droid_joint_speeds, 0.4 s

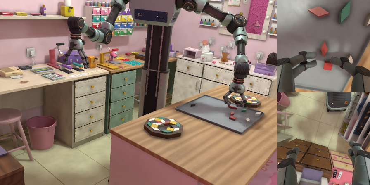R joints 29 7 85 7 -114 -91, 554 -284 240, 0 0 -100, 0 100 0, 126, tips 0 -75 146, 12 74 147, -12 74 147. L joints -41 67 79 76 -45 -112, 218 612 64, 0 0 -100, 15 99 0, 31, tips 0 24 130, 12 -23 131, -12 -23 131. Torso joints 931. Base. Camera 1841 595 629, -89 -33 -33, -37 92 8

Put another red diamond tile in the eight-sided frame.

[0.01, 0.01, -0.03, 0.01, 0.01, 0.00, 0.00, 0.000, 0.000, 0.000, 0.000, 0.000, 0.000, 0.000, 0.000, 0.000, 0.00, 0.01, 0.02, -0.02, 0.00, 0.03, 0.76, 0.000, 0.000, 0.000, 0.000, 0.000, 0.000, 0.000, 0.000, 0.000, 0.000, 0.000, 0.000, 0.000]
